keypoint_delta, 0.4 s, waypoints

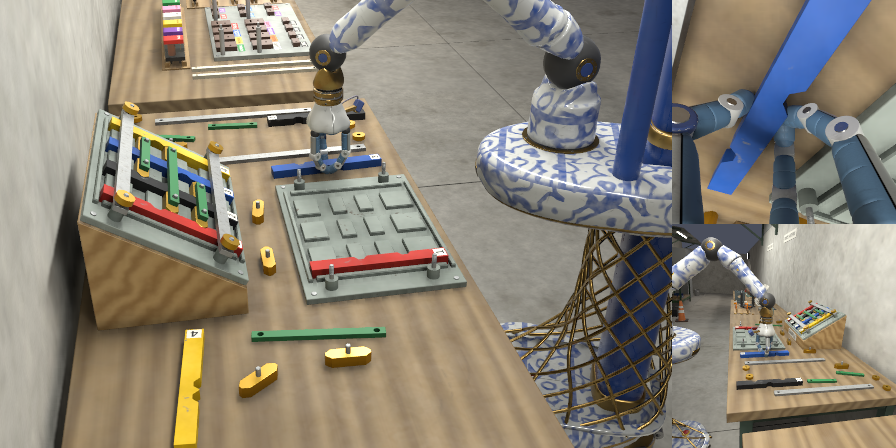R -17 770 1557, 0 100 -2, 25 -2 -97, 15, tips 0 -34 146, 5 3 146, -5 3 146. Base. Camera 784, 0 51 86, 100 0 0

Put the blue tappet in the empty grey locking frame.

R500493500497499510502499490t500527489i471483473m529483473 B500500500
